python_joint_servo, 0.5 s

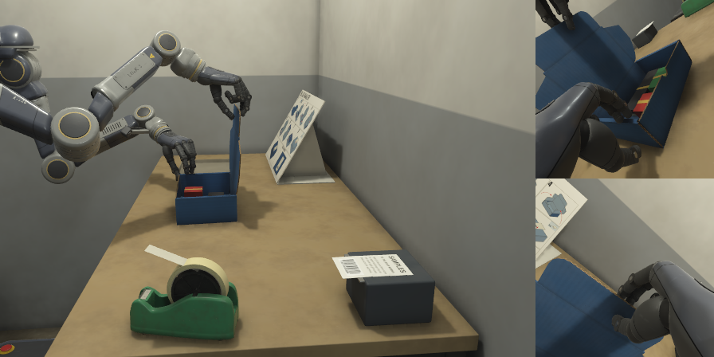R joints 0 70 -39 67 14 -75 31, 696 -6 263, 31 4 -95, 94 12 32, 13, tips 15 32 124, 24 61 125, 6 60 125, -10 40 66, -22 39 59. L joints 4 18 10 94 50 -78 -58, 538 134 72, 30 -31 -90, -61 67 -43, 40, tips 15 -20 125, 23 -74 126, 6 -75 126, -10 -40 66, -22 -39 59. Torso joints 530. Base. Camera 671 -1208 422, 8 96 -27, 100 -9 -1
right.servo_j([-0.007, 1.217, -0.678, 1.168, 0.241, -1.312, 0.543])
right.gripper.move(0.013)
right.move_thumb(0.015, 0.032, 0.124)
right.move_index(0.024, 0.061, 0.125)
right.move_middle(0.006, 0.060, 0.125)
right.move_ring(-0.010, 0.040, 0.066)
right.move_little(-0.022, 0.039, 0.059)
left.servo_j([0.077, 0.321, 0.177, 1.640, 0.877, -1.360, -1.007])
left.gripper.move(0.040)
left.move_thumb(0.015, -0.020, 0.125)
left.move_index(0.023, -0.074, 0.126)
left.move_middle(0.006, -0.075, 0.126)
left.move_ring(-0.010, -0.040, 0.066)
left.move_little(-0.022, -0.039, 0.059)
torso.move(0.530)
base.move(0.000, 0.000, 0.000)

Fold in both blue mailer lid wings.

right.servo_j([0.024, 1.181, -0.719, 1.232, 0.205, -1.270, 0.586])
right.gripper.move(0.000)
right.move_thumb(0.015, 0.040, 0.124)
right.move_index(0.024, 0.052, 0.125)
right.move_middle(0.006, 0.051, 0.125)
right.move_ring(-0.010, 0.040, 0.065)
right.move_little(-0.021, 0.039, 0.059)
left.servo_j([0.075, 0.326, 0.173, 1.625, 0.857, -1.364, -0.999])
left.gripper.move(0.039)
left.move_thumb(0.015, -0.019, 0.125)
left.move_index(0.023, -0.075, 0.126)
left.move_middle(0.005, -0.071, 0.127)
left.move_little(-0.021, -0.039, 0.059)
torso.move(0.528)
